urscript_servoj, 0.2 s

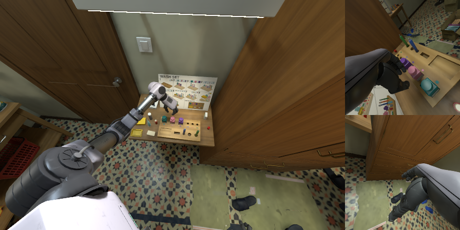R joints -41 21 129 6 -50 17, 270 -330 83, 0 0 -100, 100 0 0, 96, tips 15 -12 123, 26 105 124, 5 106 125, -16 106 122, -40 102 103. L joints 20 29 84 62 -90 -65, 508 373 132, 0 1 -100, -40 92 1, 26, tips 15 -27 124, 22 -67 125, 5 -68 125, -11 -40 66, -27 -38 60. Torso joints 539. Base. Head 45 60. Camera 207 48 856, 35 36 -87, 71 -70 0
servoj([-0.7202, 0.3661, 2.2466, 0.0975, -0.8687, 0.2978]) # right
rq_move(0) # right
set_thumb([0.015, -0.012, 0.123]) # right
set_index([0.026, 0.105, 0.124]) # right
set_middle([0.005, 0.106, 0.125]) # right
set_ring([-0.016, 0.106, 0.122]) # right
set_little([-0.040, 0.102, 0.103]) # right
servoj([0.3437, 0.5107, 1.4707, 1.0881, -1.5688, -1.1378]) # left
rq_move(186) # left
set_thumb([0.015, -0.027, 0.124]) # left
set_index([0.022, -0.067, 0.125]) # left
set_middle([0.005, -0.068, 0.125]) # left
set_ring([-0.011, -0.040, 0.066]) # left
set_little([-0.027, -0.038, 0.060]) # left
set_torso([0.539])
set_base([0.000, 0.000, 0.0000])
set_head([0.7900, 1.0455])

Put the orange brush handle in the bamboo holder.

servoj([-0.7201, 0.3638, 2.2467, 0.0957, -0.8695, 0.2962]) # right
servoj([0.2535, 0.5792, 1.5541, 1.0445, -1.3635, -0.8257]) # left
rq_move(190) # left
set_thumb([0.015, -0.026, 0.125]) # left
set_index([0.022, -0.067, 0.126]) # left
set_middle([0.005, -0.067, 0.125]) # left
set_little([-0.027, -0.038, 0.059]) # left
